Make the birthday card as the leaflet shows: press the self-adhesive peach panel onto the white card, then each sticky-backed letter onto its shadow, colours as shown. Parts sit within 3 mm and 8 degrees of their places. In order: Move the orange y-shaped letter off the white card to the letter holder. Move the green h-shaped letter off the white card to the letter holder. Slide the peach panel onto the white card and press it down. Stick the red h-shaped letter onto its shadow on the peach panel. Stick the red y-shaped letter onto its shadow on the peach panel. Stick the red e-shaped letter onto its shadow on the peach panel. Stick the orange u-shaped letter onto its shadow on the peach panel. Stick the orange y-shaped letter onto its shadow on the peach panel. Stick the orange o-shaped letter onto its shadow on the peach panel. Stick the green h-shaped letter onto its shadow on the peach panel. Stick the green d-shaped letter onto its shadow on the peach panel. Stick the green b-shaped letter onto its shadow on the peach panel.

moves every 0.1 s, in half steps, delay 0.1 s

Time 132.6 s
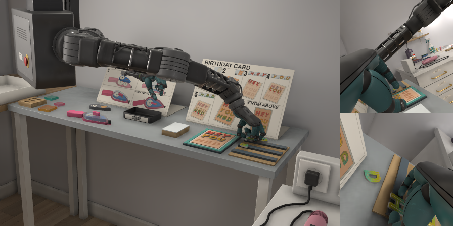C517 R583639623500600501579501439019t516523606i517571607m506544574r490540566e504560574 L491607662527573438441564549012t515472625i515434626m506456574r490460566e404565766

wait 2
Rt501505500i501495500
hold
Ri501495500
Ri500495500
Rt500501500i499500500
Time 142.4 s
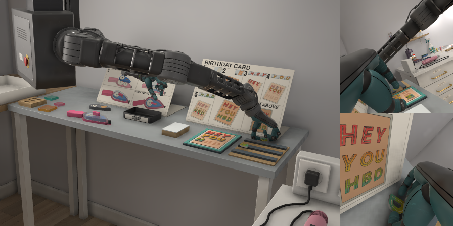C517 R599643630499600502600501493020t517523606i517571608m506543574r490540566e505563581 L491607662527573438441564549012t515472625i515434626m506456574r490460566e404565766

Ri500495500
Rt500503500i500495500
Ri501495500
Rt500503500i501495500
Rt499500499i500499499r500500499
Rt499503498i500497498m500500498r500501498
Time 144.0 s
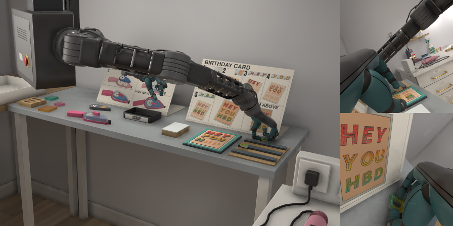C517 R599642630499600502600501493011t518528607i518564608m506544566r490541558e505563580 L491607662527573438441564549012t515472625i515434626m506456574r490460566e404565766

R482468491500470500500t500502498i501496498m500501499r500501499
R471472487500454500500m500501501r500501501
R461480485500442500500i501495498r500500502
R457486483500436500500
R457490483502434501500t499503498i501494497
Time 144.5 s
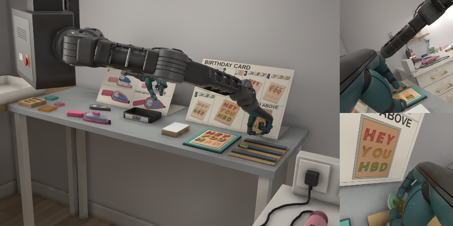C517 R592635627499600501595501532012t518528607i518564608m506545565r490542558e502559566 L491607662527573437441564549012t515472625i515434626m506456574r490460566e404565766

R459490484502434501500t499504498i501493497m500500499r500501499
R457492483500434500500m500500498r500501498
R456494485500434500500t500505498i501492497
R456496485501434503500
R456498485501434503500i501492496e495508492
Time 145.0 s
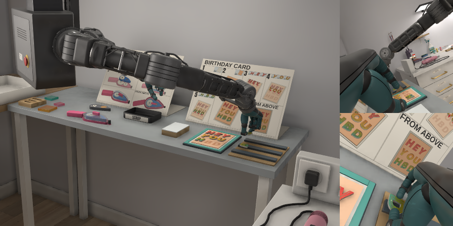C517 R580633623499600501559500581012t518528607i518564608m506545563r490543556e497560554 L491607662527573438441564549012t515472625i515434626m506456574r490460566e404565766

R456498485501434503500
R455500484499434502500
R455502484499434502500
R455504484502434501500
R456504485502434501500
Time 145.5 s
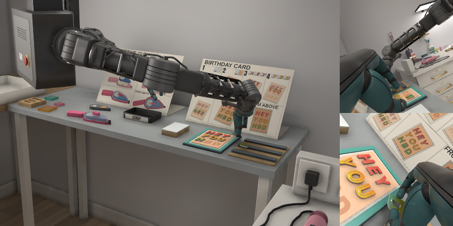C517 R568632619499600501501499600012t518527607i518564608m506545563r490543556e496563553 L491607662527573438441564549012t515472625i515434626m506456574r490460566e404565766

R455506484499434502500
R455506484497434501500e512500520
R455508484497434501500e512498520
R456508485499436502500e510502519
R458512486499438502500e508504518
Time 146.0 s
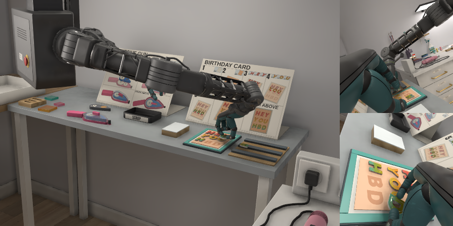C517 R556634614499600501443499582012t518527607i518564608m506545563r490543556e497564556 L491607662527573438441564549012t515472625i515434626m506456574r490460566e404565766

R465512486499446502500
R474514490500460500500
R483514493500476500500t499505497i501494497
Rt499503498i501496498
Rt499502498m500500501r500499501
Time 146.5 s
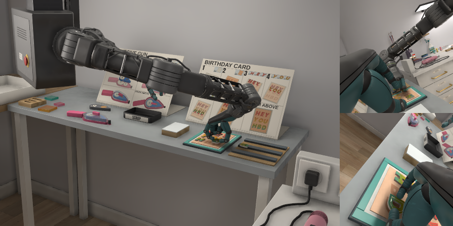C517 R549637612499600502417498556012t518528607i518564608m506545563r490543556e498565559 L491607662527573438441564549012t515472625i515434626m506456574r490460566e404565766

Rm500500502r500499502
Rm500500503
R500502500497498501500r500500502
R499506502497492501500
R499508502500490500500
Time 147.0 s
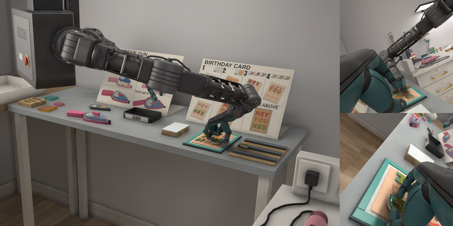C517 R549637612499600501416498555012t518528607i518564608m506545566r490542559e498565559 L491607662527573438441564549012t515472625i515434626m506456574r490460566e404565766

R500510500
R498510499
hold
R500504500
hold
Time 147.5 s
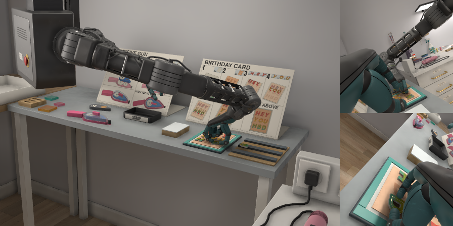C517 R549639612499600501414498552012t518528607i518564608m506545566r490542559e499566561 L491607662527573438441564549012t515472625i515434626m506456574r490460566e404565766

hold
R500502500t500502499
R499500502t500501500i500499500
Rt500499500i500501500
R500500500t500496500i500503500
Rt499494500i499505500
R500496500i499507500m500499504r500499503
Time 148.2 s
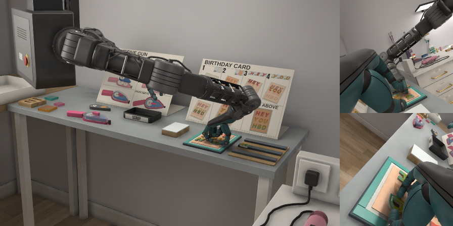C517 R549639612499600501414498552015t518525607i518567608m506545566r490542559e499566561 L491607662527573438441564549012t515472625i515434626m506456574r490460566e404565766

R500490500i499505500m500499505r500499505
R497486501m500500505r500499505
R490488503505500508500m500500504r500499503
R481494505509500514500r500499502
R480502507509500514500
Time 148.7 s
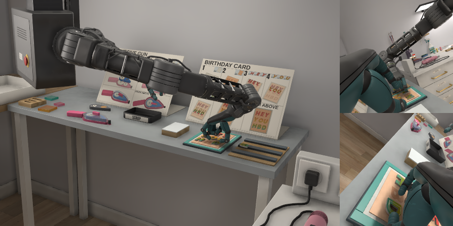C517 R547637612495600503415494552021t517522607i517572608m506544573r490540565e499566560 L491607662527573438441564549012t515472625i515434626m506456574r490460566e404565766

R483506506506500511500
R490510503
R497510501
R500508500
hold
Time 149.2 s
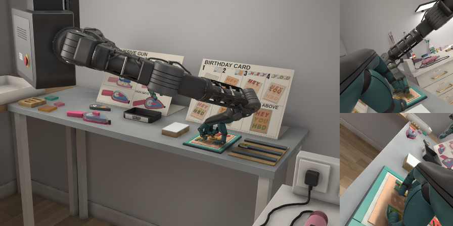C517 R544638613489599507415487551021t517522606i517572608m506544574r490540566e499568561 L491607662527573438441564549012t515472625i515434626m506456574r490460566e404565766

hold
R498502499t499497501i500501500
R500496500501502503500
R504486500500512500500t499497501
R509478499499526497500
R515478495497544497500t501500500
R520484493497558497500t501501500e477478450
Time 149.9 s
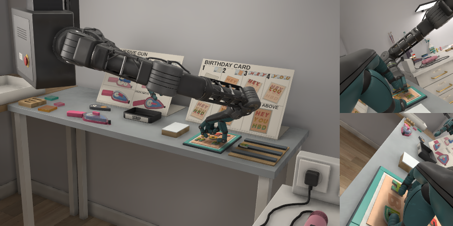C517 R545635613490599508420487559024t516519607i517573608m506544574r490540566e498566558 L491607662527573438441564549012t515472625i515434626m506456574r490460566e404565766

R523488492495568496500
R524490492495572496500
R524496492496572499500
R524498494496572499500
R524496494496572499500
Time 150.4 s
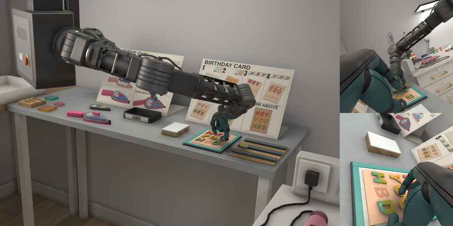C517 R551632611496600506469493595023t517520607i517573608m506544574r490540566e490562544 L491607662527573437441564549012t515472625i515434626m506456574r490460566e404565766

R524496492496572499500
R524498492496572499500
R524498494498572499500
R522498494498570499500
R520500493497566501500
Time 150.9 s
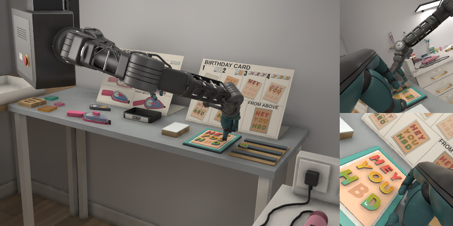C517 R558632610500600503535498594023t517520607i517573608m506544574r490540566e483558535 L491607662527573438441564549012t515472625i515434626m506456574r490460566e404565766

R519500495499564502500
R520500497499564502500
R521502495500566500500
R521502495500568500500
R522502494500570500500e518500515
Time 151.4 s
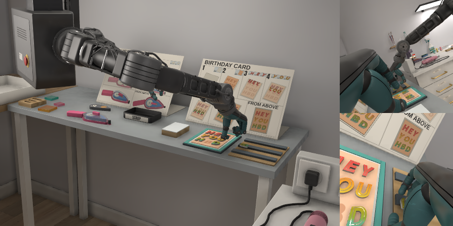C517 R564632607499600501583500556023t517520607i517573608m506544574r490540566e482557534 L491607662527573438441564549012t515472625i515434626m506456574r490460566e404565766

R524502494500572500500
R526500493498572499500
R522506494498570499500
R519506495500560500500
R514508497500546500500
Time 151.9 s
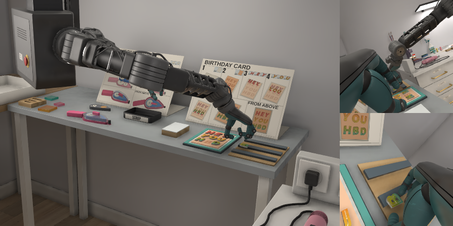C517 R570633606500600501600500494023t517520607i517573608m506544574r490540566e487559540 L491607662527573438441564549012t515472625i515434626m506456574r490460566e404565766

R508508497500528500500
R503504499500512500500
hold
R500500500
hold
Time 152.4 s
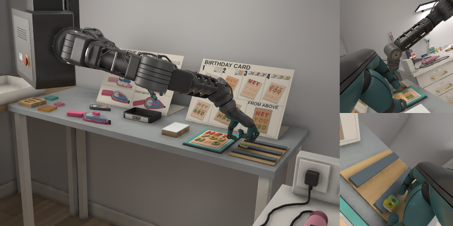C517 R572634605500600501596501471023t517520607i517573608m506544574r490540566e491560544 L491607662527573438441564549012t515472625i515434626m506456574r490460566e404565766

R504506500
R515514500
R517520500500498500500
R510520502
R503518499
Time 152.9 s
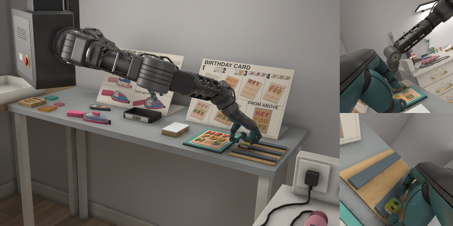C517 R575637605500600501596501472023t517520607i517573608m506544574r490540566e492562546 L491607662527573438441564549012t515472625i515434626m506456574r490460566e404565766

R500514500
hold
R499502502
Ri500501500
R498502499
hold
Rt500505499i500495500
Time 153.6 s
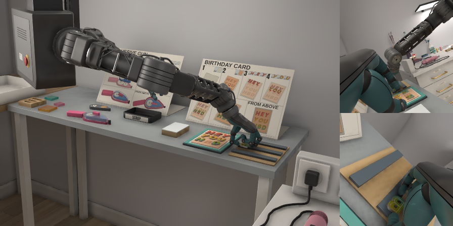C517 R575639605500600501596500472023t517521607i517574607m506544574r490540566e492562547 L491607662527573438441564549012t515472625i515434626m506456574r490460566e404565766

R500502500
Rt500504500i500495500
Rt500501500i500496500
Rt500497500i501496500
Ri501496501
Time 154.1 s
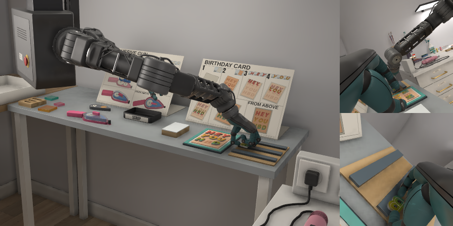C517 R575639605500600501596500472016t517524606i517567607m506544574r490540566e492562547 L491607662527573438441564549012t515472625i515434626m506456574r490460566e404565766

Rt500501500i500499500
Rt500505499i500498499m500500498r500501498
Rt500507499i500496498m500500497r500500497
Rt500504499m500500497r500500497
Rt501506498i501493498m500500497r500500497
